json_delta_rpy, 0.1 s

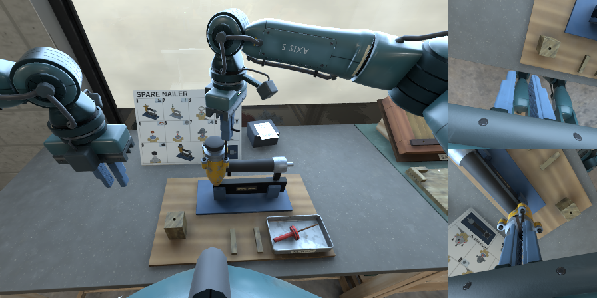R 470 -31 315, -1 0 -100, -90 44 1, 4. L 365 201 288, 1 -1 -100, -1 -100 1, 19. Base. Head -3 42. Camera 112 -4 592, 74 -4 -67, -5 -100 0

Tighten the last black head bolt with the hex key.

{"right": {"position": {"x": 0.4, "y": -0.1, "z": -0.2}, "rotation": {"roll": 0.2, "pitch": 0.1, "yaw": 11.7}, "grip": 0.00}}
